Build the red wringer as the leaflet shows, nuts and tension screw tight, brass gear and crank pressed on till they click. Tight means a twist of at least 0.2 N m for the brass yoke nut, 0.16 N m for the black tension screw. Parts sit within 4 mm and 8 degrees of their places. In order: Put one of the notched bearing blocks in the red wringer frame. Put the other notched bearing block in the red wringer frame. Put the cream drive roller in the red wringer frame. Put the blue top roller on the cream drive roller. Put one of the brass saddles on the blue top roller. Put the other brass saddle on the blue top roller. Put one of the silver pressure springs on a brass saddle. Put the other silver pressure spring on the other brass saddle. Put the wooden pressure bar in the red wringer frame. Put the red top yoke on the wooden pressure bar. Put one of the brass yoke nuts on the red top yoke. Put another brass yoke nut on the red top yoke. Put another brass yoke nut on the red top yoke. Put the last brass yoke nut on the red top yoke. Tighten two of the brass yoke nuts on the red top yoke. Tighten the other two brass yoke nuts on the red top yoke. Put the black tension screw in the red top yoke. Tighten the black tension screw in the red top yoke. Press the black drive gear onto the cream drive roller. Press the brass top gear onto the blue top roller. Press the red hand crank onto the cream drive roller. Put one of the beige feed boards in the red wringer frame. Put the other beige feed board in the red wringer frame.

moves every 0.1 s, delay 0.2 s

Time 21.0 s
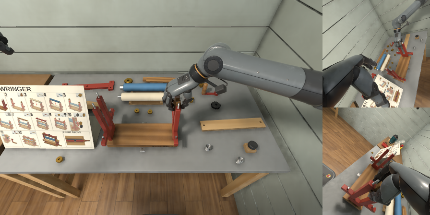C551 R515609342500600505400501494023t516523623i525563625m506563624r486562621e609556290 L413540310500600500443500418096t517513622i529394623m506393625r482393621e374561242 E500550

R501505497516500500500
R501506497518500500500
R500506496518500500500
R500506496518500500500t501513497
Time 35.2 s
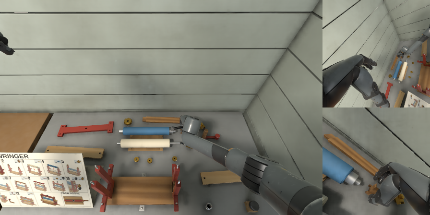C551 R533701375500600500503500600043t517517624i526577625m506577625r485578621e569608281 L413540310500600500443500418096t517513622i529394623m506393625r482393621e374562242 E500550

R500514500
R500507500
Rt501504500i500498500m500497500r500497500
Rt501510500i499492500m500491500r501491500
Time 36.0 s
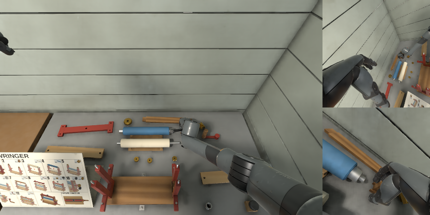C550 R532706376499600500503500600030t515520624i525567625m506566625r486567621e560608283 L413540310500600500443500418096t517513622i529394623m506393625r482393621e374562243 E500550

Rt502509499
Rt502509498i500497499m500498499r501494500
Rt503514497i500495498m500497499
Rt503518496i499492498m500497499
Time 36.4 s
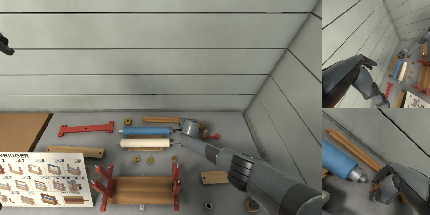C550 R532706376499600499503501600027t515521625i525564625m506564625r486564621e560608284 L413540310500600500443500418096t517513622i529394623m506393625r482393621e374562243 E500550

Ri500494498m500497499r500497499
Rt502518496i500494499r500496499
R502504501t502519496m500497499
R502500501r500497499
R502495501r500496499
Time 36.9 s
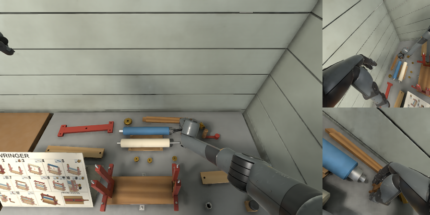C550 R532706376499600499503501600024t515522624i525562624m506562624r486560622e560608284 L413540310500600500443500418096t517513622i529394623m506393625r482393621e374562243 E500550

R501489501i499493498
R501484500
R501481499e521497499
R500481499e520496500
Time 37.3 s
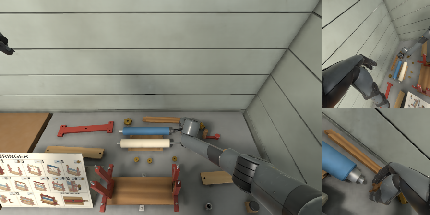C551 R533704375500600500503500600023t516523624i525563625m506562624r486560622e564609281 L413540310500600500443500418096t517513622i529394623m506393625r482393621e374561241 E500550

R500484500
R500488500
R500494500
Rt500517496r500495498
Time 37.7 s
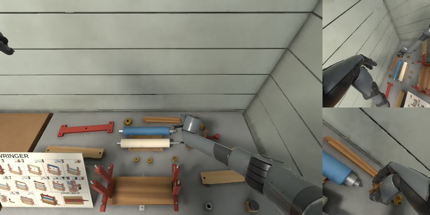C550 R533696376500600500503500600023t516523624i525563625m506562624r486560622e572607281 L413540310500600500443500418096t517513622i529394623m506393625r482393621e374561242 E500550

hold
hold
R500493501
R500485501500499500500
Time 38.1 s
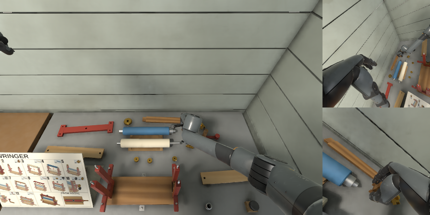C551 R533695375500600500503500600023t516523624i525563625m506562624r486560622e574607281 L413540310500600500443500418096t517513622i529394623m506393625r482393621e374561242 E500550

R501477500500498500500
R500471500500498500500
R500463500500497500500
R500458500500496500500e524485503
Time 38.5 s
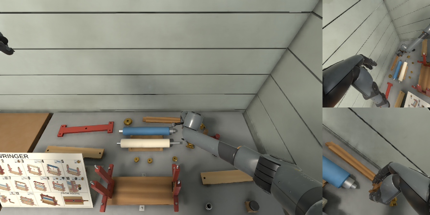C551 R533687375500600500501500600023t516523624i525563625m506562624r486560622e580605280 L413540310500600500443500418096t517513622i529394623m506393625r482393621e374561242 E500550

R500454501499496500500e524483505
R500452501499496500500e521483505
R500452501500496500500e519483504
R500451501500496500500e517482505
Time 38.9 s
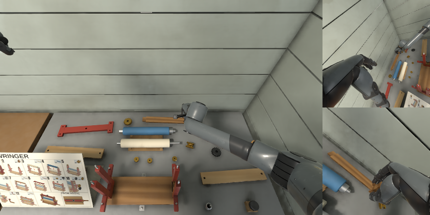C551 R533668376500600500496500600023t516523624i525563625m506562624r486560622e590599282 L413540310500600500443500418096t517513622i529394623m506393625r482393621e374561242 E500550

R500451500499496500500e515481506
R500452500499496500500e514481506
R500453501500497500500e512482506
R500456501500497500500t499516496e510482506
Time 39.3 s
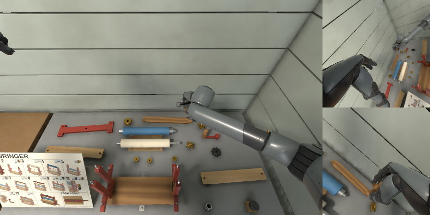C551 R533649375500600500490500600023t516523624i525563625m506562624r486560622e596593283 L413540310500600500443500418096t517513622i529394623m506393625r482393621e374562242 E500550

R500462501499497500500
R500469501499497500500
R500477500
R500484500500499500500
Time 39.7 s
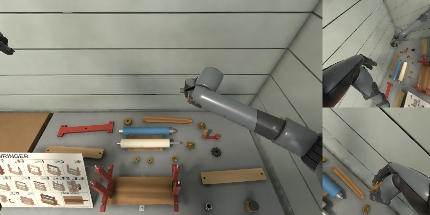C551 R533630376500600500485500599023t515523624i525563625m506562624r486560622e600585286 L413540310500600500443500418096t517513622i529394623m506393625r482393621e374562242 E500550

R500492500
hold
hold
B500500501
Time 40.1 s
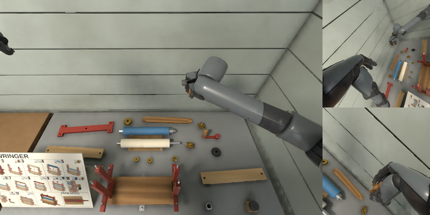C551 R533623376500600500483500599023t515523624i525563625m506562624r486560622e601583287 L413540310500600500443500418096t517513622i529394623m506393625r482393621e374562242 E500550

B500500510
B500500526
R498500500 L499500499 B500500544
B500500557
R496499499500499500500 L496501498 B500500563
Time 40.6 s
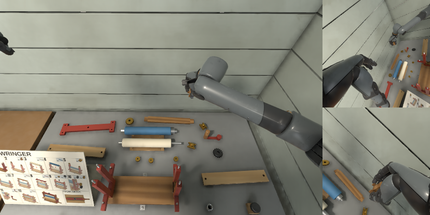C551 R533623376499600500483500599023t515523624i525563625m506562624r486560622e599583288 L413540310500600500443500418096t517513622i529394623m506393625r482393621e372561239 E500550

B500500563
B500500557
B500500545
L503499500 B500500529
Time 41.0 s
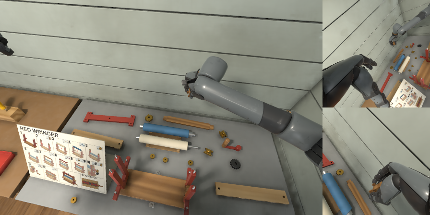C551 R533623376500600500482500598023t515523624i525563625m506562624r486560622e602583287 L413541310500600500443500418096t517513622i529394623m506393625r482393621e374562242 E500550

R503500500 B499500511
R503500500 L503499502 B492500501
B480500498
L501499496 B466500499
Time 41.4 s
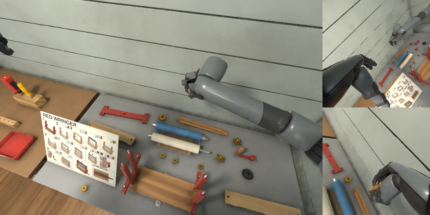C551 R533623375500600500482500598023t515523624i525563625m506562624r486560622e602583285 L413540310501600500443500418096t517513622i529394623m506393625r482393621e374562241 E500550

R500496493501501500500 B454500499
B446500500
B442500500
R500499499 B442500500
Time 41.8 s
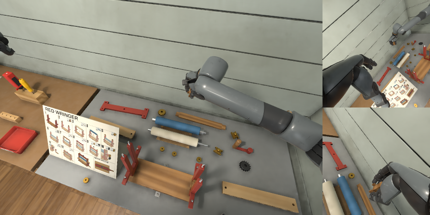C551 R533624375499600499483501599023t515523624i525563625m506562624r486560622e601582284 L413541310500600499443499418096t517513622i529394623m506393625r482393621e373561240 E500550

B447500500
B456500500
B468500500
B482500500
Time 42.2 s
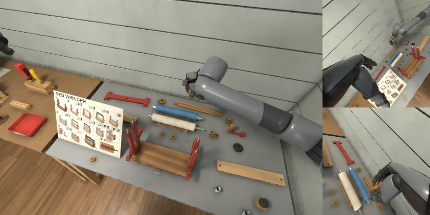C550 R533623376499600501483499599023t515523624i525563625m506562624r486560622e601583288 L413540310500600500443500418096t517513622i529394623m506393625r482393621e374562243 E500550

hold
hold
hold
hold
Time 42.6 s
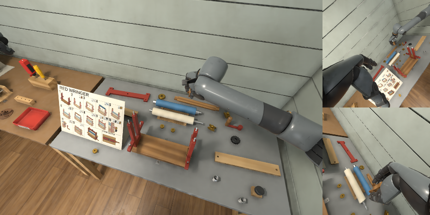C550 R533622376499600501483499599023t515523624i525563625m506562624r486560622e601583288 L413540310500600500443500418096t517513622i529394623m506393625r482393621e374562243 E500551

hold
L500498495
Rt500516497m500496498r500494497
hold
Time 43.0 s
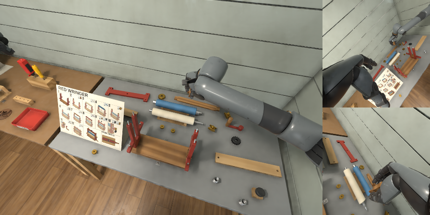C551 R533623375499600500483500599023t515523624i525563625m506562624r486560622e601583286 L413540310500600500443500418096t517513622i529394623m506393625r482393621e374562241 E500550

hold
R500502501r500496498 L500501501
R500505499e500505500 L500505499e500505500
R500510498e500512500 L500511498e500511500
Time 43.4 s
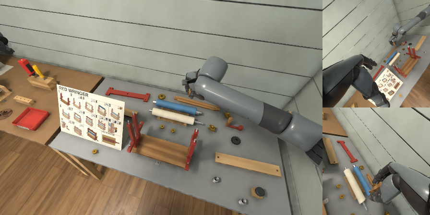C551 R533623376499600500483500599023t515522624i525562625m506562624r486560621e601583286 L413540310500600500443500418096t517513622i529394623m506393625r482393621e374562242 E500550

R500516499e500518500 L500517499e500517500
R500522501t500515497i500494498m500497499r500497499e500521500 L500522501e500522500
R500528501e500523499 L500527501e501526499
R500525501e500522499 L500524501e500524499
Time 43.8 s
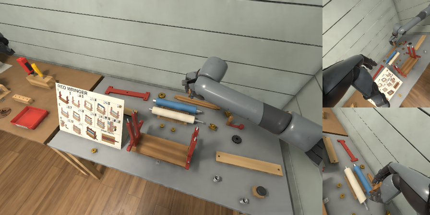C550 R533623376499600500483500599023t515522624i525562625m506562624r486560621e601583287 L413541310500600500443500418096t517513622i529394623m506393625r482393621e374562242 E500550

R500521500e500521500 L500522499e500522500
R500519499t501516497e500521500 L501521498e500521500
R500520499e500521500 L500520499e500521500
R500520500e500521500 L500520500e500520500
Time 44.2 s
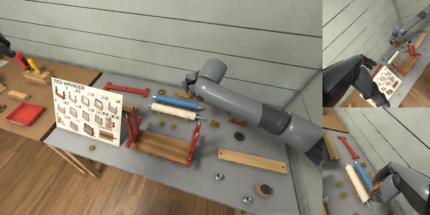C551 R533625376499600500483500599023t515522624i525562625m506562624r486561621e601584286 L413542310500600500443500418096t517513622i529394623m506393625r482393621e374564241 E500550

R500521500e500521500 L500520501e500520500
R500520500e500520500 L500520501e500519500
R500520500e500520500 L500520500e500520500
R500520500e500520500 L500520499e500521500
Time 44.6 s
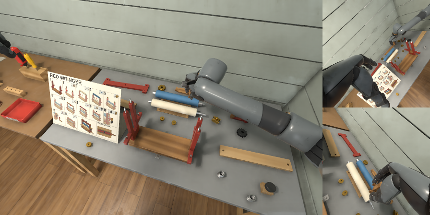C551 R533625376499600500483500599023t515523624i525563625m506562624r486561621e601584286 L413542310500600500443500418096t517513622i529394623m506393625r482393621e374564241 E500550

R500519499e500520500 L500519499e500520501
R500519500e500520500 L500519500e500520500
R500518500e500519500 L500518500e500518500
R500514500e501517501 L500514500e499514501
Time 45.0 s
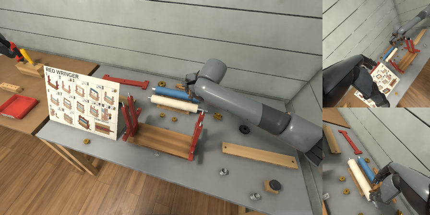C551 R533625376499600500483500599023t515523624i525563625m506562624r486561621e601585286 L413542310500600500443500418096t517513622i529394623m506393625r482393621e374564242 E500550

R500507500e501511501 L500507500e499508501
hold
L501500499
hold
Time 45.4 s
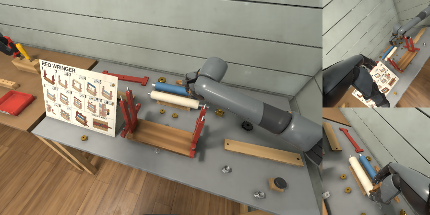C551 R533623376499600500483500599023t515523624i525563625m506562624r486561621e601583286 L413540310500600500443500418096t517513622i529394623m506393625r482393621e374561242 E500551

hold
hold
R494497498500498500500
R487493495500496500500 L500500500
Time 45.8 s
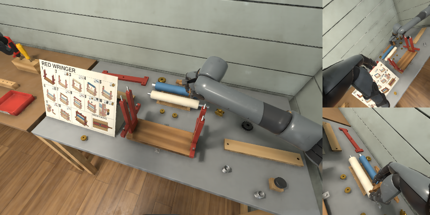C551 R533623376499600500483500599023t515523624i525563625m506562624r486561621e601583287 L413540310500600500443500418096t517513622i529394623m506393625r482393621e374562242 E500550

R479488493500493500500
R473484491500491500500
R466481489500489500500
R461478488500487500500
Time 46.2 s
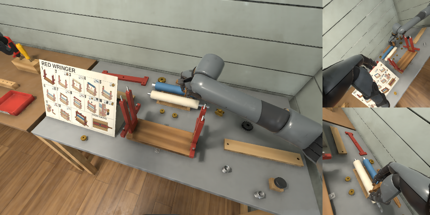C551 R526619373499600500475500597023t515523624i525563625m506562624r486561621e600582288 L413540310500600500443500418096t517513622i529394623m506393625r482393621e373561242 E500550

R458476487500485501500
R459476486501484501500
R459476486501484500500
R461477487500483500500e483488517
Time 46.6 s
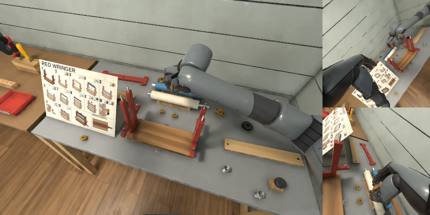C551 R509609368499600501456499590023t515523624i525563625m506562624r486561621e594580294 L413540310500600500443500418096t517513622i529394623m506393625r482393621e374561242 E500550

R463478488500483501500e484487515
R465480488500483501500
R467481488500483500500
R469482489500483500500
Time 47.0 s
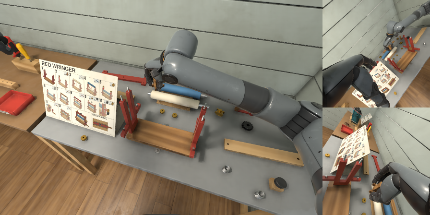C551 R492600362499600501434498575023t515523624i525563625m506562624r486561621e587576301 L413540310500600500443500418096t517513622i529394623m506393625r482393621e374562242 E500550

R470483490500482501500
R471484490500482501500
R471486490500483500500
R472490491501483500500
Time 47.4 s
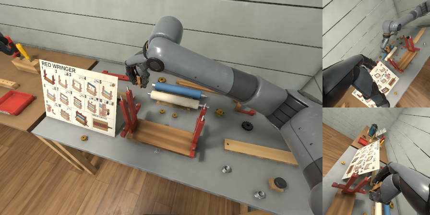C551 R476591356498600501415498552023t515523624i525563625m506562624r486561621e576570307 L413540310500600500443500418096t517513622i529394623m506393625r482393621e374562242 E500550

R474499491501483501500
R478508492500485501500
R487519495500490500500
R496527498500495500500
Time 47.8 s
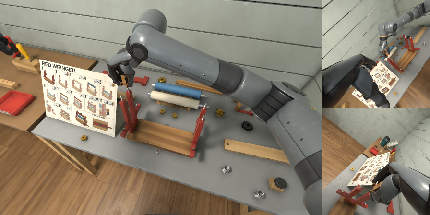C551 R466590353498600501405498531023t515523624i525563625m506562624r486561621e569568310 L413540310500600500443500418096t517513622i529394623m506393625r482393621e374562242 E500550

R500524500500498501500
R501517500500499501500
R500509499
hold
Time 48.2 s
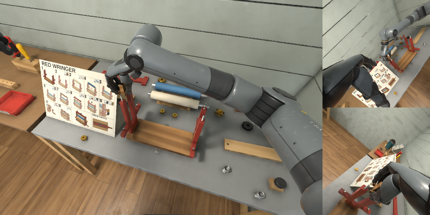C551 R464600352498600501403497524023t515523624i525563625m506562624r486561621e567573308 L413540310500600500443500418096t517513622i529394623m506393625r482393621e373562242 E500550

R500500500
hold
hold
hold
R501502499499499499500
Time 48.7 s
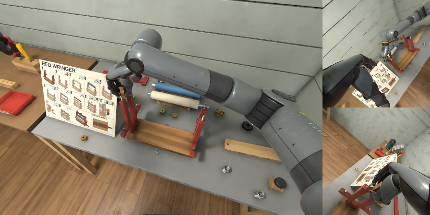C551 R464601352497600501403497524023t515523624i525563625m506562624r486561621e567573308 L413540310500600500443500418096t517513622i529394623m506393625r482393621e374562242 E500550

R500504498498499498500
R500505498
R500504498499500499500
R500504499
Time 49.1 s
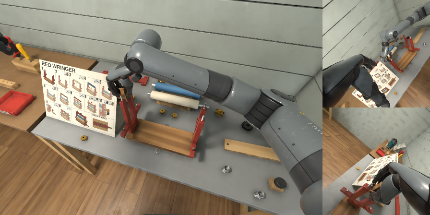C551 R464602351499600499403499523023t515523624i525563625m506562624r486561621e566573309 L413540310500600500443500418096t517513622i529394623m506393625r482393621e374562242 E500550

R500504500
R500505500
R500504500
R501503500
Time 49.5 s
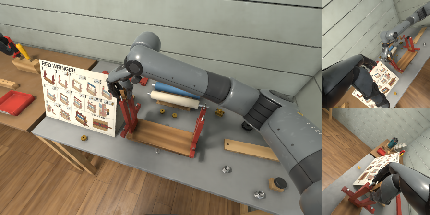C551 R464604351500600498403500523023t515523624i525563625m506562624r486561621e566574308 L413540310500600500443500418096t517513622i529394623m506393625r482393621e374562242 E500550

hold
Rt500515497i500493498m500496498
hold
R500501500
R500505500
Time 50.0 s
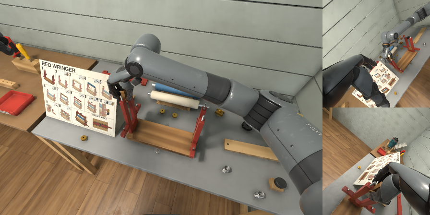C551 R464605351500600498403500523023t515523624i525563625m506562624r486561621e566574308 L413540310500600500443500418096t517513622i529394623m506393625r482393621e374562242 E500550

R500510500501500500500
R500509499503500499500
R500506499505500498500
R500504498508500498500
